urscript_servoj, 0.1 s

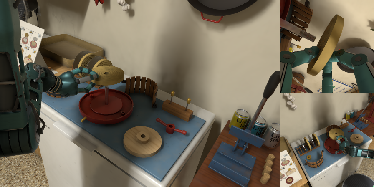R joints -40 -20 119 -45 -77 66, 430 25 198, 91 -41 0, 0 0 100, 10, tips 0 -24 153, 6 4 148, -7 4 148. Torso joints 811. Base. Camera -188 -418 611, 78 30 -54, 41 -91 8
servoj([-0.7060, -0.3409, 2.0690, -0.7865, -1.3397, 1.1569])
rq_move(238)
set_thumb([0.000, -0.024, 0.153])
set_index([0.006, 0.004, 0.148])
set_middle([-0.007, 0.004, 0.148])
set_torso([0.811])
set_base([0.000, 0.000, 0.0000])

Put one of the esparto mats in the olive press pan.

servoj([-0.7234, -0.3409, 2.0011, -0.8080, -1.3038, 1.2239])
rq_move(223)
set_thumb([0.000, 0.016, 0.128])
set_index([-0.012, -0.014, 0.130])
set_middle([0.013, -0.015, 0.128])
set_base([0.000, 0.000, -0.0002])
